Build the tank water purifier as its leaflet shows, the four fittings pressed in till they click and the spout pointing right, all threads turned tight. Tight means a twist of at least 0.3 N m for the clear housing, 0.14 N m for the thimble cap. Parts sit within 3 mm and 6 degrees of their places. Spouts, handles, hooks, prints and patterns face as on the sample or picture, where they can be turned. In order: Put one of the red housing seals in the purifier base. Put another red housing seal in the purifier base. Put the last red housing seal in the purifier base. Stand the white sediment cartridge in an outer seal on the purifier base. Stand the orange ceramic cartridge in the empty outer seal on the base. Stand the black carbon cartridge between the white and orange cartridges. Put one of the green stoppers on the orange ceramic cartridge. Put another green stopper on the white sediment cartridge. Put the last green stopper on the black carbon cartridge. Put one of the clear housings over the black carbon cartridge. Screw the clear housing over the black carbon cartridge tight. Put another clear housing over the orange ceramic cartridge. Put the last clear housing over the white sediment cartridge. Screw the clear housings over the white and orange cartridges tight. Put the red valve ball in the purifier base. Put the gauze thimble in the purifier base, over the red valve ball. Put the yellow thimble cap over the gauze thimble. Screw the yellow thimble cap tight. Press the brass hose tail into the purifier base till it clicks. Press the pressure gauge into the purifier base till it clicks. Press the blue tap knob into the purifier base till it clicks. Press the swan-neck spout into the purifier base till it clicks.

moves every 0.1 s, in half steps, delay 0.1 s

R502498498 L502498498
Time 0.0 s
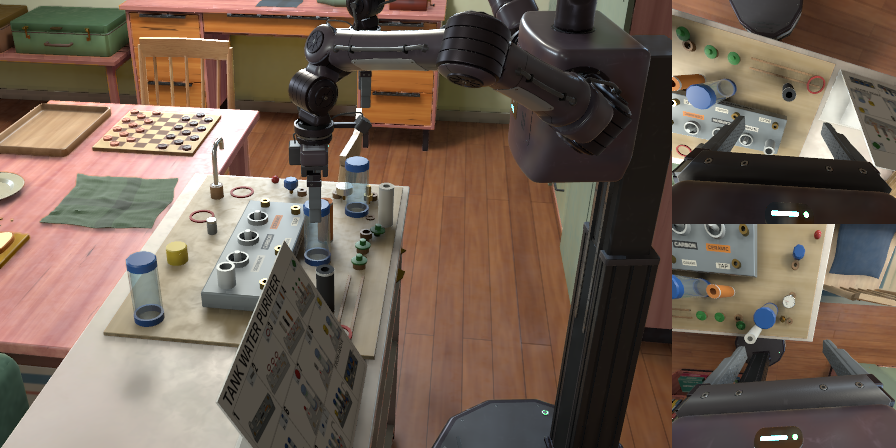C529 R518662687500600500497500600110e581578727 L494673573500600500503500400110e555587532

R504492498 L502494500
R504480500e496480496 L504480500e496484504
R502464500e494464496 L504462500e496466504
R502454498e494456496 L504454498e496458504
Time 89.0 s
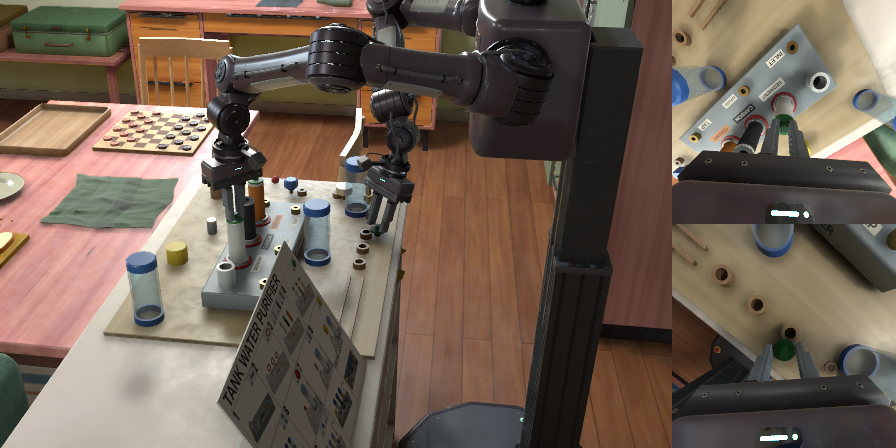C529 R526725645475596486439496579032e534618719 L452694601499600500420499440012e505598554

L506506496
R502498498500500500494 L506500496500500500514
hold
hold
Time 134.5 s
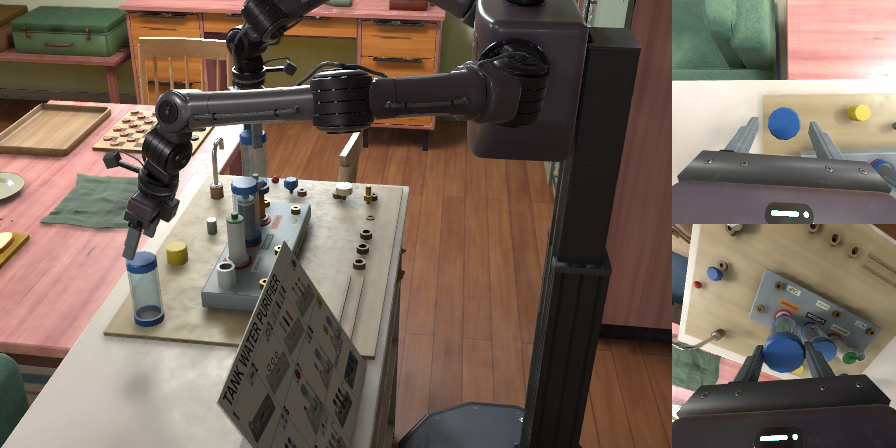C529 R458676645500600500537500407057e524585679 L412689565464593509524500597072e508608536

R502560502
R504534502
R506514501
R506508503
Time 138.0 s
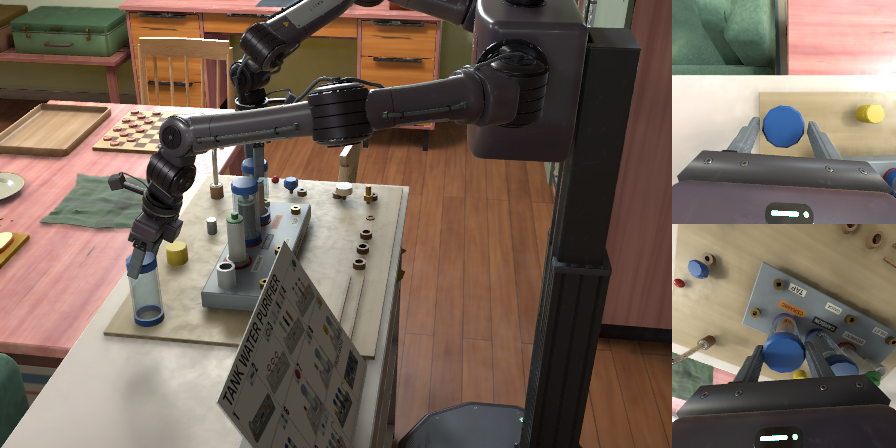C529 R458689645499600501537501407057e522593681 L412700566463593509523500597064e507613538

L504498502500500500496
hold
L504498502500500500496
hold
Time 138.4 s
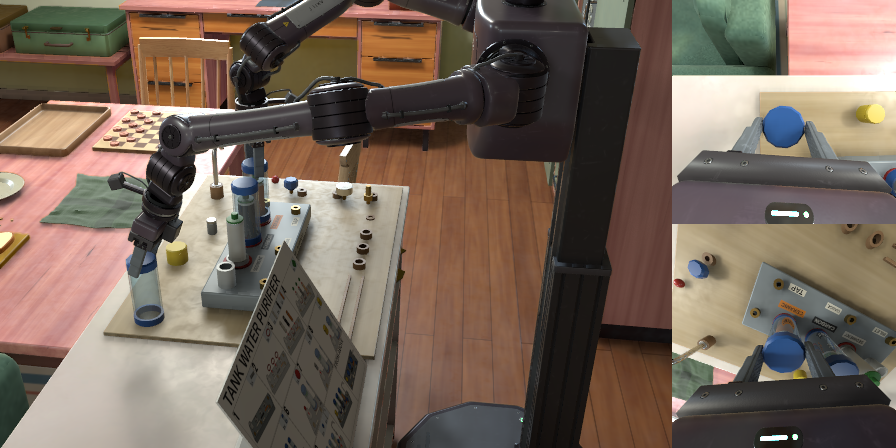C529 R458689645499600501537501407057e522593681 L412700566463593509523500597057e507613538

L506498501500500500496
hold
hold
hold
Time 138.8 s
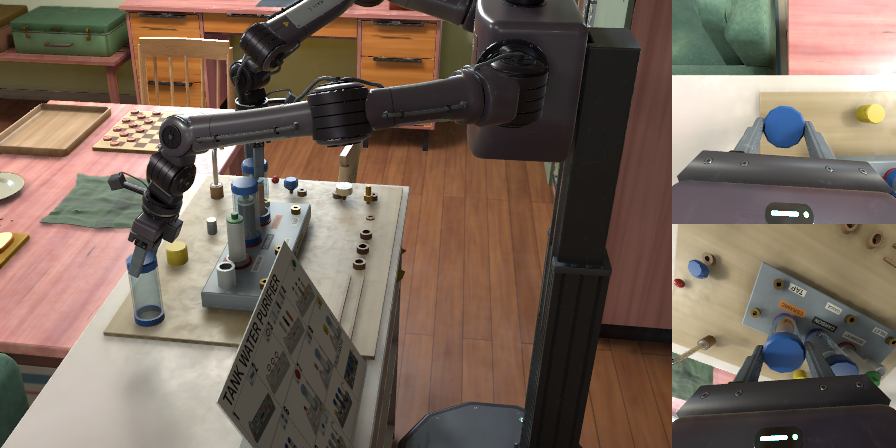C529 R458689645499600501537501407057e522593681 L412700566463593509523500597057e507613538

L504486504
L506466503
L517440515
L539420531500498500500
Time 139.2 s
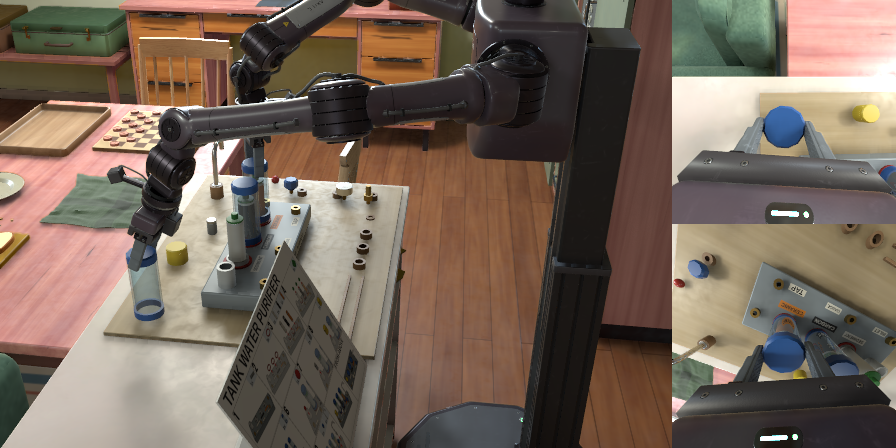C529 R458689645499600501537501407057e522593681 L414694567463593509523500597057e508610535

L556408547500494500500
L567408559500494500500
L570412562500496500500
L572412564500496498500
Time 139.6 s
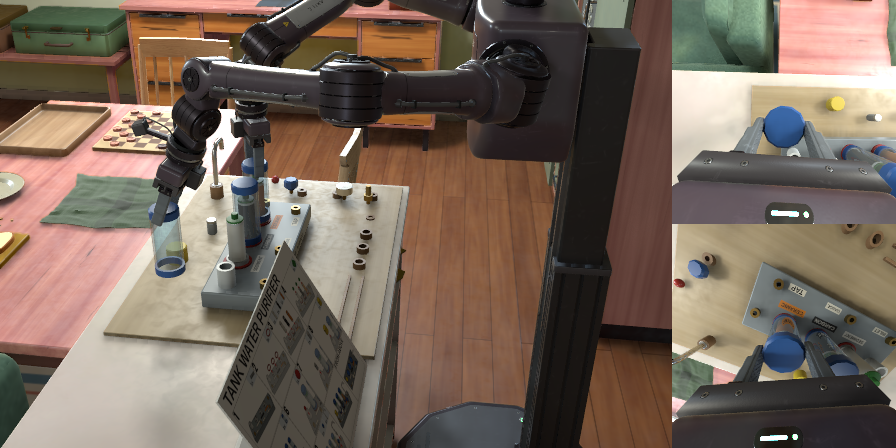C529 R458689645499600501537501407057e522593681 L427674578462592507520500598057e512600529

L570416564500494498500e505456512
L568424563500494500500e506444520
L561444553500496498500e508442523
L545470538500498498500e506454524
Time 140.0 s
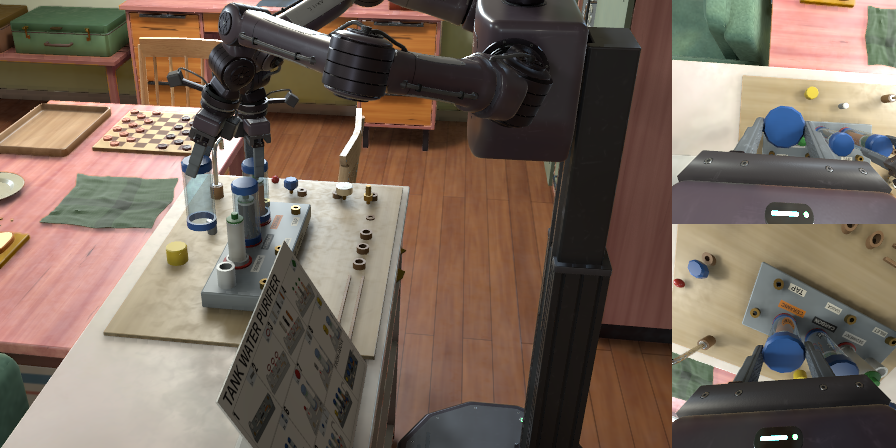C529 R458689645499600501537501407057e522593681 L441658591463593506516500599057e515588531

L537488533500498500500e502470522
L539496535500496500500e500482518
L537502533e496492518
L530504528500498500500e493498517
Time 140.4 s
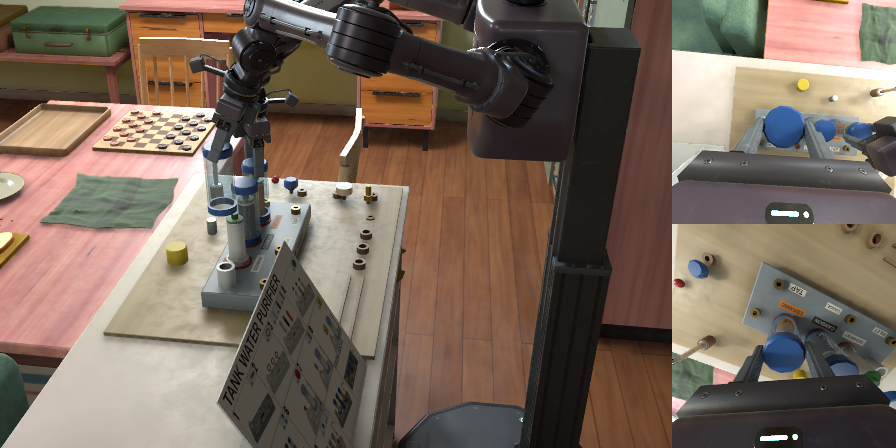C529 R458689645499600501537501407057e522593681 L449657598463593505514500599057e516583534

L524520520
L517546513
L509568507
L504576504
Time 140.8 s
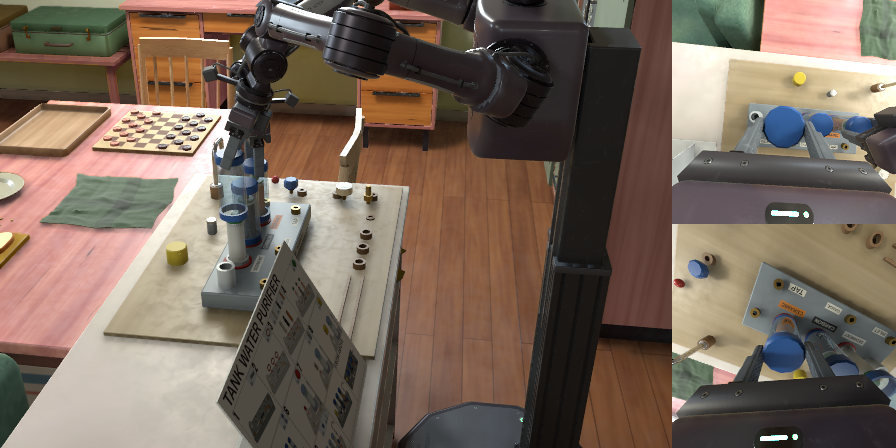C529 R458689645499600501537501407057e522593681 L452669601463593505513500599057e514587535

L504576502
L504572502
L502558502
L502534500
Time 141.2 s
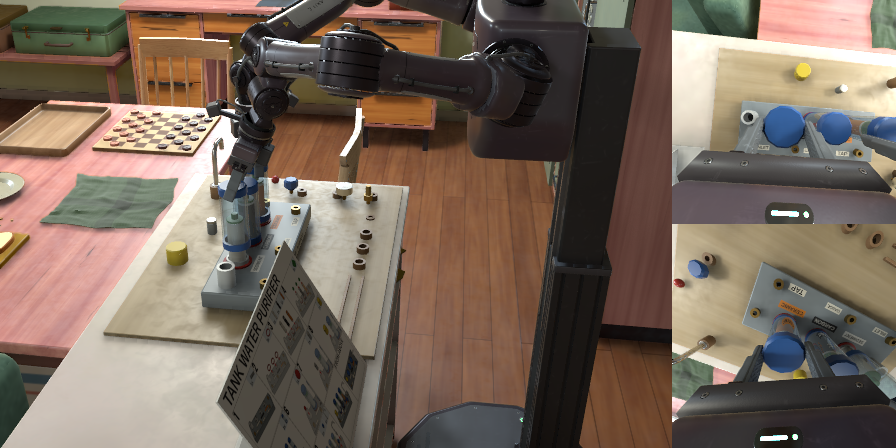C529 R458689645499600501537501407057e522593681 L452683601463593505513500599057e511595536

L504514500
L504506502
L504504502
hold
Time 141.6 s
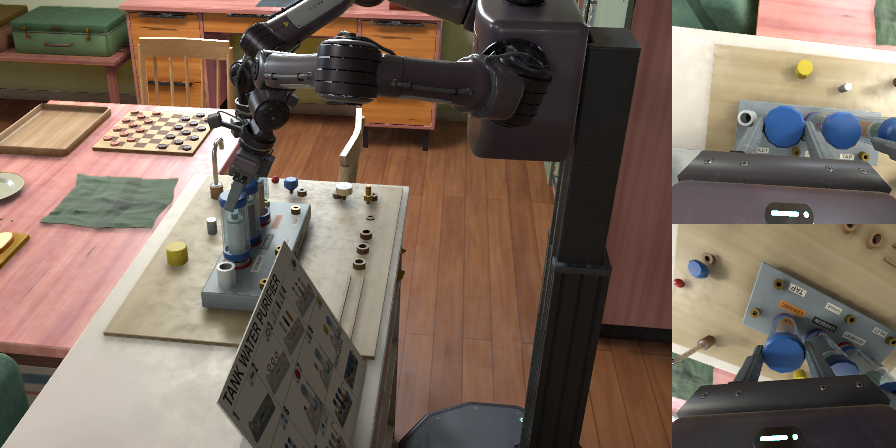C529 R458689645499600501537501407057e522593681 L452686601463593505513500599057e510596536

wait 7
L502498502
hold
hold
L502502500
L502504500
